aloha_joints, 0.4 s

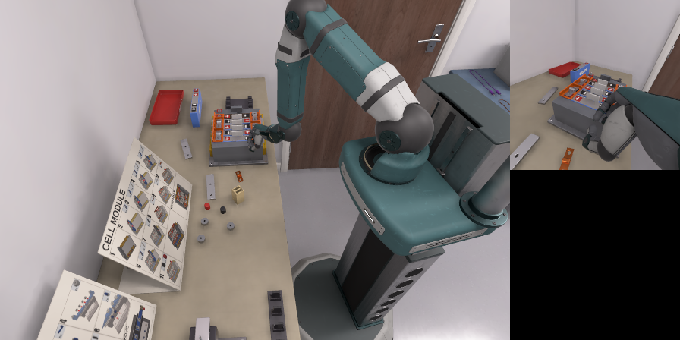R joints 63 57 126 -51 48, 315 -419 126, 54 -9 -83, -15 -99 0, 3, tips 18 33 106, 18 59 107, 6 43 73. Torso joints 845. Base. Camera 495 425 936, -16 -65 -74, -97 25 -1
[1.096, 1.000, 2.197, -0.898, 0.829, 0.04, 0.018, 0.033, 0.106, 0.018, 0.059, 0.107, 0.006, 0.043, 0.073, 0.845, 0.000, 0.000, 0.000]

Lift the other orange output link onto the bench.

[1.245, 0.982, 2.131, -0.782, 0.778, 0.04, 0.018, 0.033, 0.107, 0.018, 0.061, 0.108, 0.006, 0.043, 0.074, 0.845, 0.000, 0.000, 0.000]
